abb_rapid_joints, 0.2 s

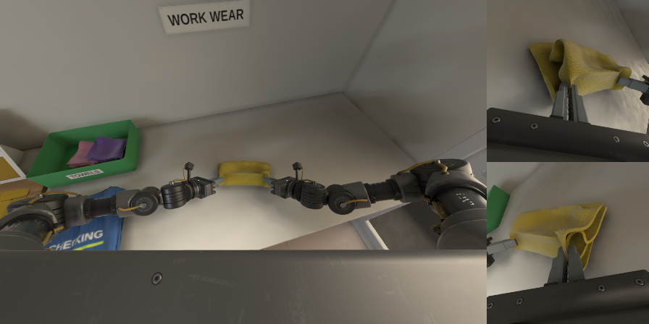R joints 58 44 -118 119 23 -34 -93, 449 -101 45, 56 62 -54, 45 -78 -43, 4. L joints 37 47 -87 119 5 -34 -99, 449 101 46, 56 -62 -55, -45 -78 43, 4. Torso joints 764. Base. Head 0 56. Camera 122 -1 667, 56 0 -83, 0 -100 0
T_ROB_R: MoveAbsJ [57.5,43.6,-118.4,118.7,23.4,-34.1,-92.9], vmax, fine, tool0;
T_ROB_R: g_MoveTo 4.3;
T_ROB_L: MoveAbsJ [36.8,46.9,-86.8,119.3,4.8,-33.6,-98.7], vmax, fine, tool0;
T_ROB_L: g_MoveTo 4.4;
Set_torso [763.6];
Set_base [0.0,0.0,0.0];
Set_head [-0.1,56.0];

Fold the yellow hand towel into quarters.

T_ROB_R: MoveAbsJ [53.0,42.9,-117.8,118.8,30.5,-36.0,-101.4], vmax, fine, tool0;
T_ROB_R: g_MoveTo 0.0;
T_ROB_L: MoveAbsJ [32.6,45.8,-86.8,119.5,12.2,-35.2,-107.3], vmax, fine, tool0;
T_ROB_L: g_MoveTo 0.0;
